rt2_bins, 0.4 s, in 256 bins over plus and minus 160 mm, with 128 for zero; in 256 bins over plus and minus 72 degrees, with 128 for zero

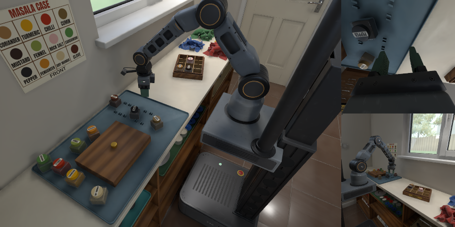R 524 94 107, 2 1 -100, 48 -88 0, 51. Base. Camera 46 734 703, 33 -64 -69, -88 -48 2

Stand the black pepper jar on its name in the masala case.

0 131 189 114 128 129 120 116 128 128 128
